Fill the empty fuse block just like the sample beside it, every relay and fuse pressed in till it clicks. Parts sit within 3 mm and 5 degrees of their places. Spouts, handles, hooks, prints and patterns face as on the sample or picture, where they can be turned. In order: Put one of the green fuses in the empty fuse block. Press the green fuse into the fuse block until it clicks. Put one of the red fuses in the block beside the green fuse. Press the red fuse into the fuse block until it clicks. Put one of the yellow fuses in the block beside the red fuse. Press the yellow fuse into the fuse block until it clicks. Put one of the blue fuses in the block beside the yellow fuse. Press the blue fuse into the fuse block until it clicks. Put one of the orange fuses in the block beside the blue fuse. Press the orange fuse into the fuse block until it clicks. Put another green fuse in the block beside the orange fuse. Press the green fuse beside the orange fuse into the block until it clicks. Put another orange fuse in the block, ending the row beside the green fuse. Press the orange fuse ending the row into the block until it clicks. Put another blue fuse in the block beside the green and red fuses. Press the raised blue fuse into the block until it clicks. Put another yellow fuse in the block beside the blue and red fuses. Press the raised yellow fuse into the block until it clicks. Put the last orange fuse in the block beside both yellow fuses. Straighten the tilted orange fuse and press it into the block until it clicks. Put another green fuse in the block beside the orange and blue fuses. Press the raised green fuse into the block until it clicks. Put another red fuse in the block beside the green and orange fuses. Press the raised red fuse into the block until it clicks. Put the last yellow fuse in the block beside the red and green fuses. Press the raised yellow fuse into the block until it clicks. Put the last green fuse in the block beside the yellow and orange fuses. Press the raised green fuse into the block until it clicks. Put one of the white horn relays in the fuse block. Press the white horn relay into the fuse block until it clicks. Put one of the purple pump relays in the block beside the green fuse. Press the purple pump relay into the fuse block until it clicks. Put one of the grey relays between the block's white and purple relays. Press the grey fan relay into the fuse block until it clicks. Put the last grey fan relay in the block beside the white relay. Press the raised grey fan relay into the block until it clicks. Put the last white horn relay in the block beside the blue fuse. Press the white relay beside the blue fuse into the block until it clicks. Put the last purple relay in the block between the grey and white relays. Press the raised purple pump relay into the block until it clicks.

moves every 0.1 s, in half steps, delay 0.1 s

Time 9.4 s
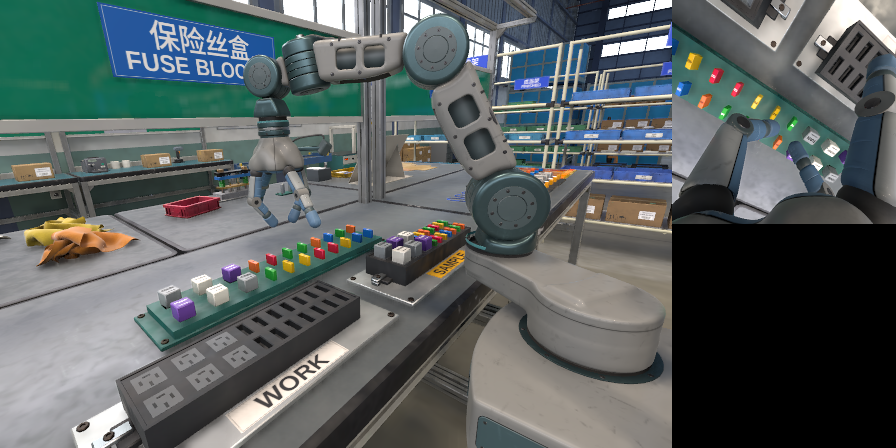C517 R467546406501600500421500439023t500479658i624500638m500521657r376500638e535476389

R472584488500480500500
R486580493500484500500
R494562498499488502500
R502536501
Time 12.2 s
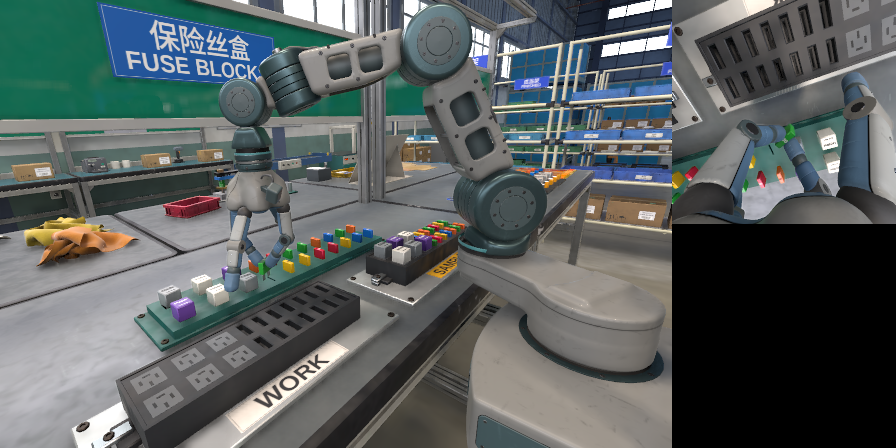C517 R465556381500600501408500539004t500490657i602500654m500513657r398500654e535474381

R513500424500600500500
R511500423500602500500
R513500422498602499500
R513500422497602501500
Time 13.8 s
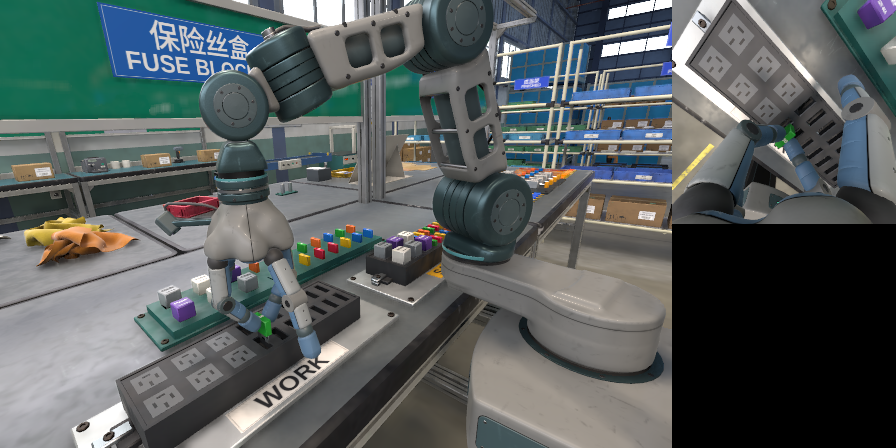C517 R471560342500600501568499573004t500490657i599500655m500513657r401500655e534472367

R499528497
R498524499
R500516500
hold
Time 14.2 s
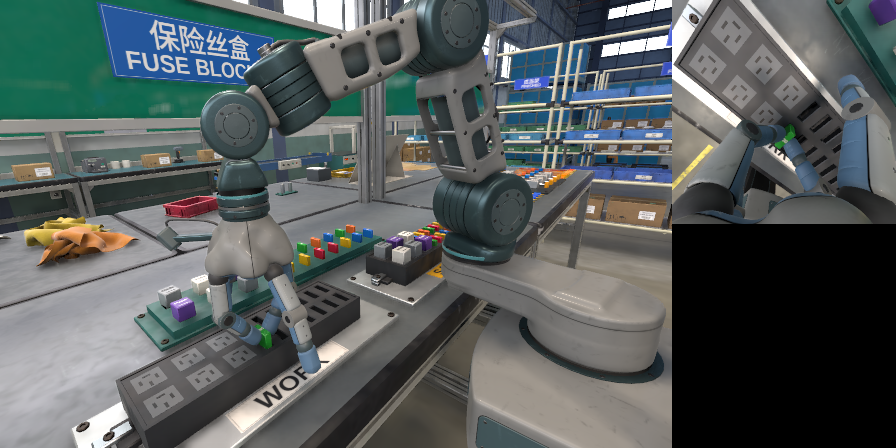C517 R470565342500600501568500573004t500490657i599500655m500513657r401500655e532472366

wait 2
R499502502t500504498m500493497
R500500500t500501500m500501500
R500498500t500498500m500502500
R501494503t500496500m500504500
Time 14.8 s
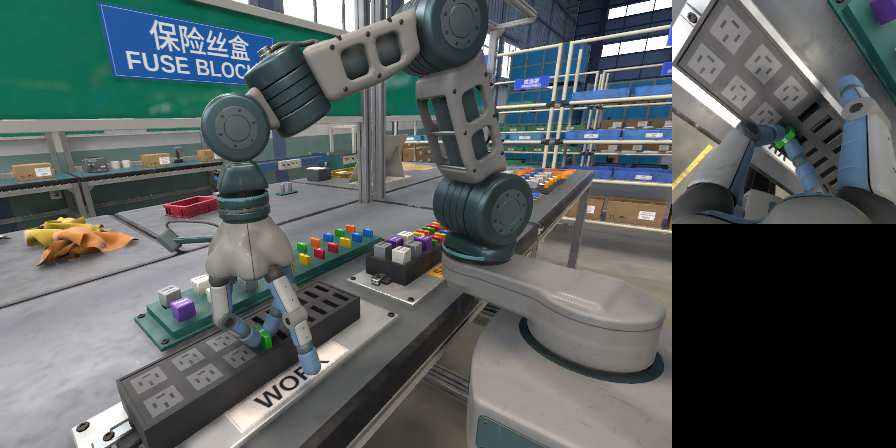C517 R470565342500600501568500573006t500489657i599500655m500514657r401500655e532472366

R503486503t500490500i507500496m500507500r493500496
R506478506t500490500i515500491m500507500r485500491
R515478516t500494500i515500491m500504500r485500491
R525486526i514500491r486500491
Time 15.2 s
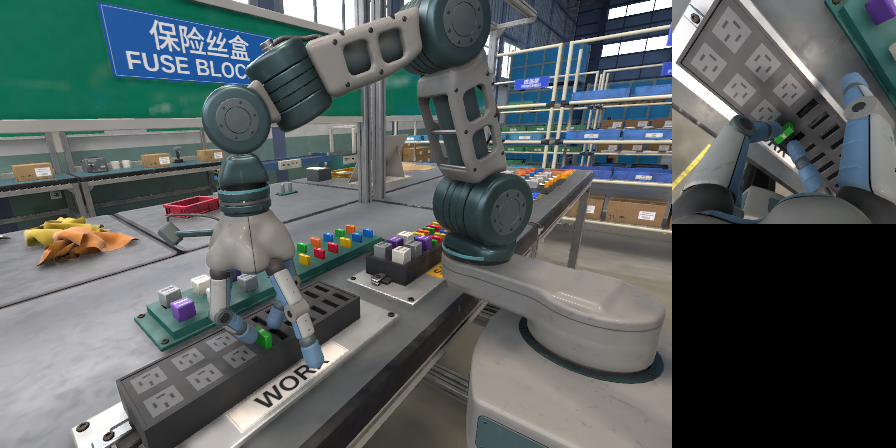C517 R471562343500600501568500573023t500479657i608500650m500521657r392500650e535471368

R520496520i511500492r489500492
R507506509498502499500i509500493r491500493
R498516499
R498522499500500500500i503500497r497500497
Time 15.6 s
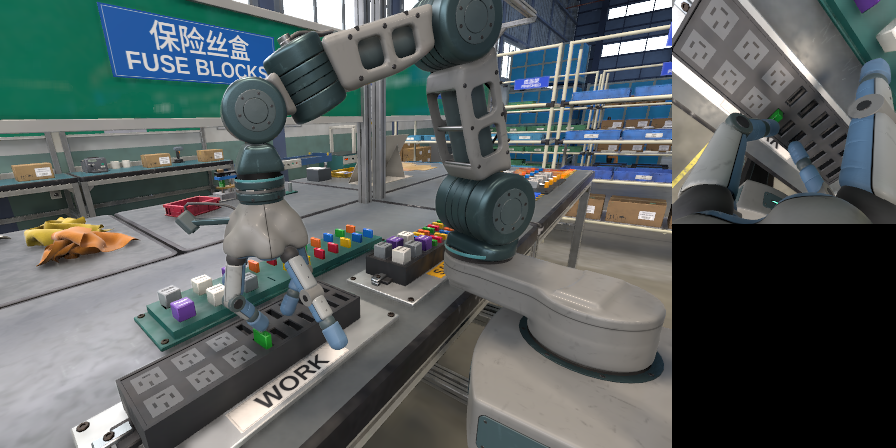C517 R474561346500600500569500572023t500479657i621500641m500522657r379500641e538471369

R501528503i502500498r498500498
R501532503
R503528503t500496503
Rt500494504
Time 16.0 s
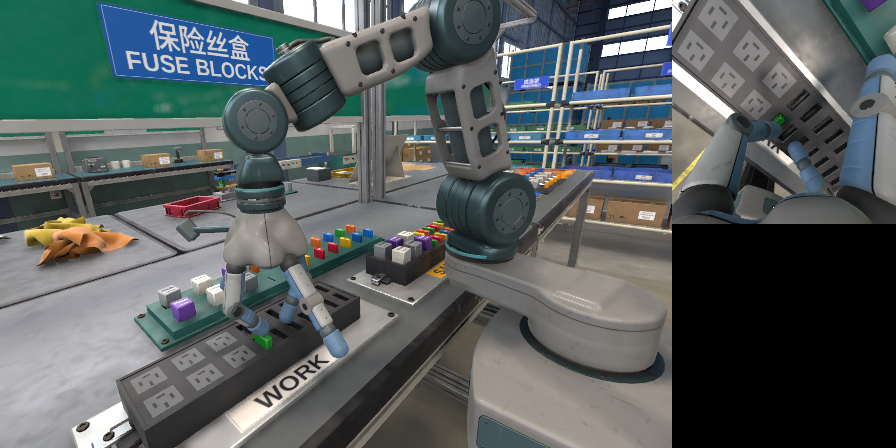C517 R474564346499600499568502573020t500483654i624500639m500522657r376500639e537471369

R504522506t500492505
Rt500491505
Rt500490506
R504510506t500489506
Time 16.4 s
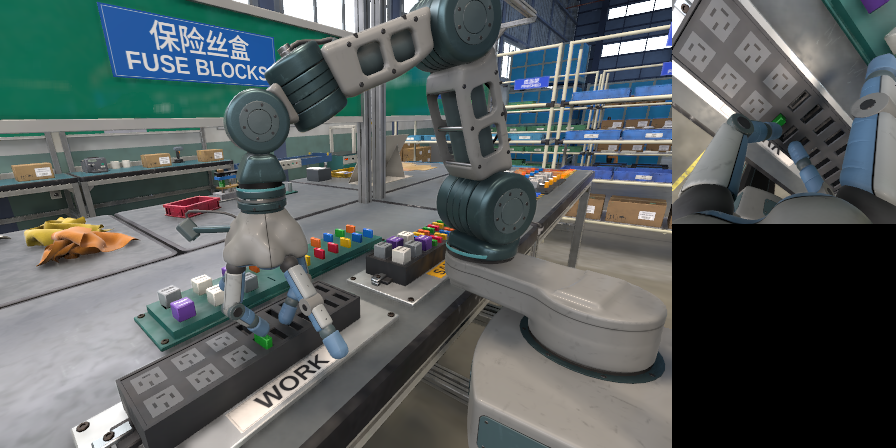C517 R474563346498600498568503573020t500483655i624500638m500522657r376500638e537471369

R504490508t500488506
R496472522
R487458547t500495502
R484460575t500504498
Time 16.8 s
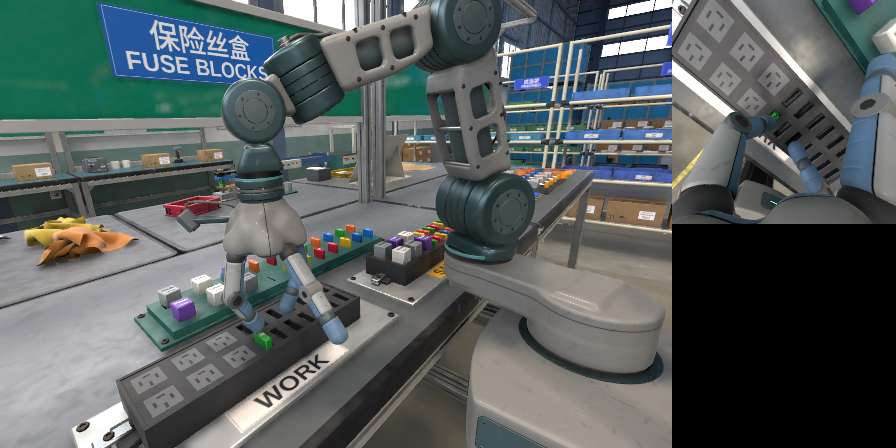C517 R473558351500600500569500573031t500472661i624500638m500522657r376500638e539470371

R479478599t500506497
R477492611t500506497
R476498615
R476498615
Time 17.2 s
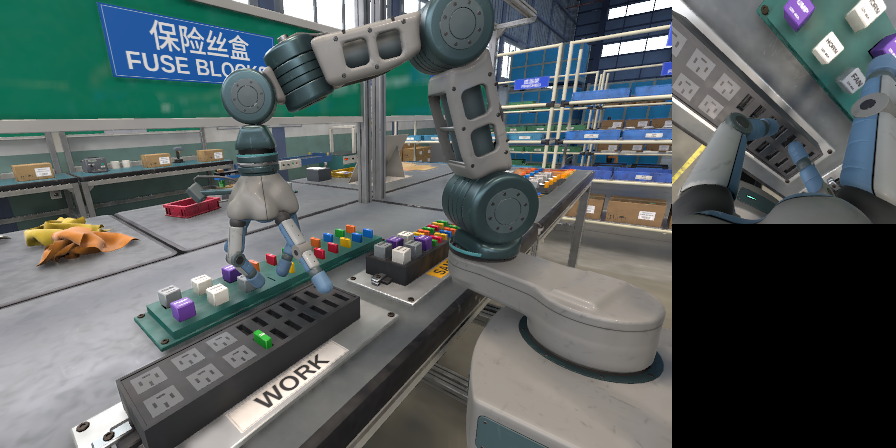C517 R469555373500600500569500573024t500478658i624500638m500522657r376500638e538471377

R476500615
R476502613
R474502612
R474502612e471526545
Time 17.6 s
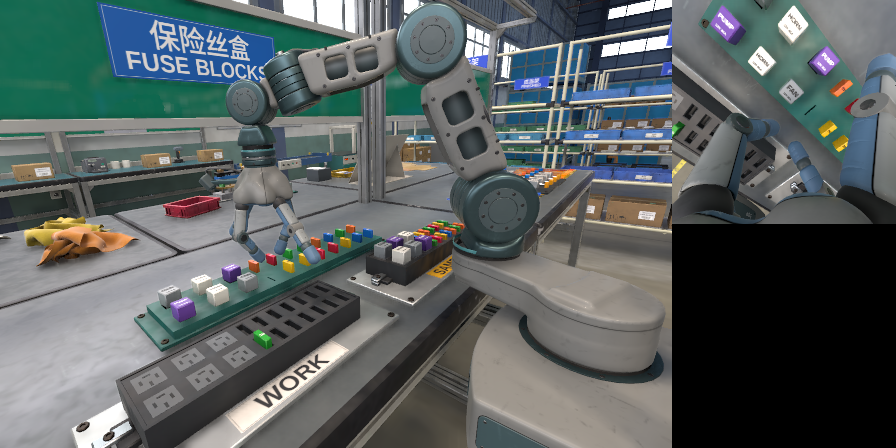C517 R464555397501600499569500573024t500478657i624500638m500522657r376500638e533474385

R476502615
R479514605
R481532587
R485544560
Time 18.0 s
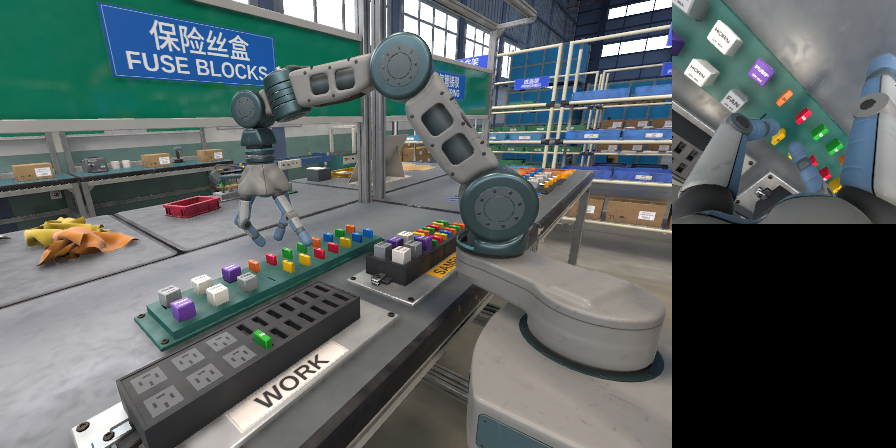C517 R459558419501600499569500573024t500478657i624500638m500522657r376500638e525481395

R492546533
R496534511
R500518500
R501504498
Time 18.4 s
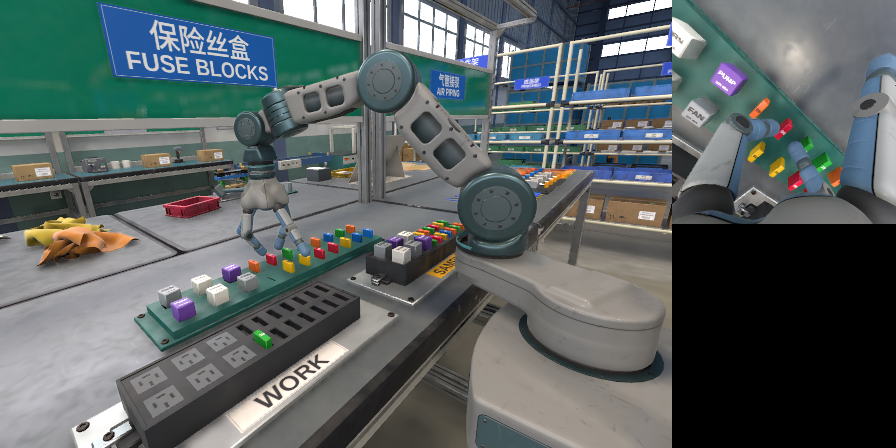C517 R458565424500600500569500573024t500478657i624500638m500522657r376500638e523484397

hold
hold
hold
hold
R498512499t500505500m500496500
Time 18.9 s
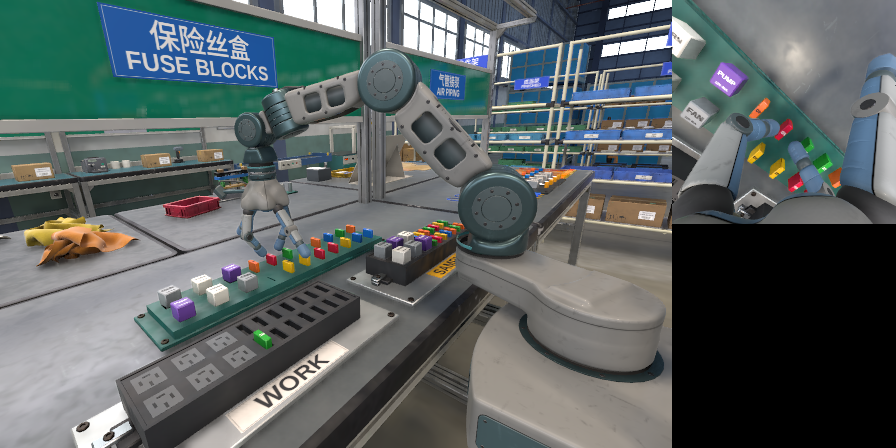C517 R458565424500600500569500573024t500478657i624500638m500522657r376500638e523484397

R498522499
R498520499t500505500m500496500
R500512500t500505500m500496500
Rt500505500m500496500
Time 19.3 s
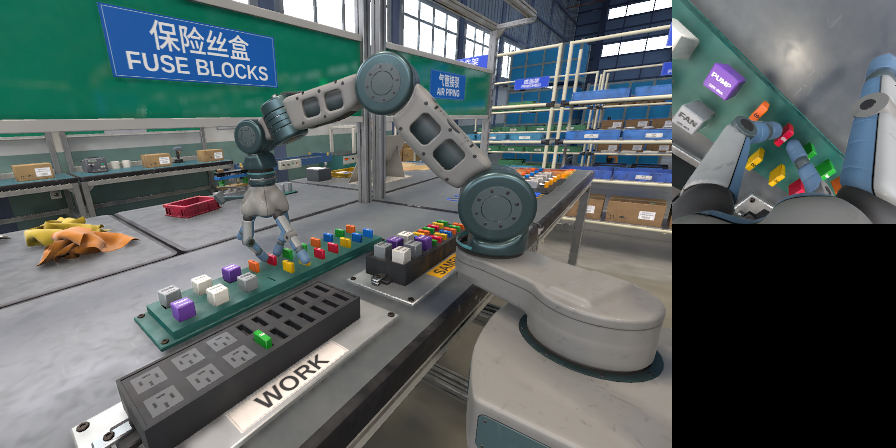C517 R458569423500600500569500573015t500484657i624500638m500518657r376500638e522485397

Rt500505500m500496500
Rt500505500m500496500
R500496500t500501500m500499500
R500484500t500504498i499500501m500494497r501500501
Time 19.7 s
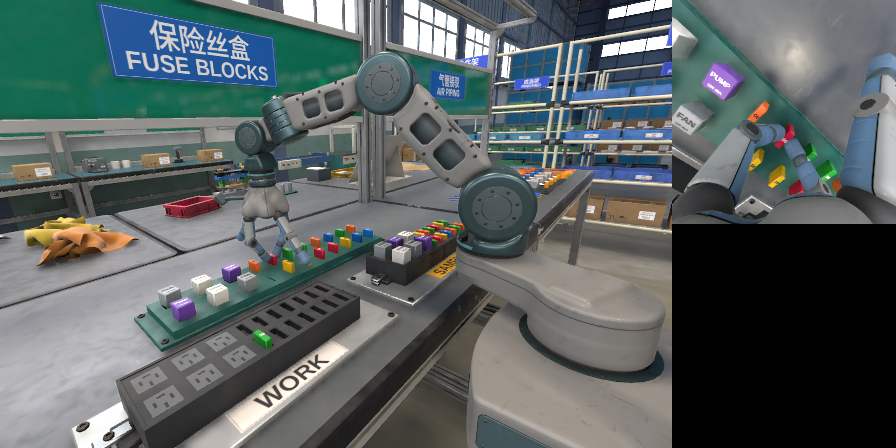C517 R458569423500600500569500573007t500489658i624500638m500515658r376500638e522485397

R501470498500498500500t500507495i496500503m500488493r504500503
R503454491500486500500t500510494i493500506m500485491r507500506
R506446479500470500500i493500506r507500506
R509454457500446500500i493500505r507500505
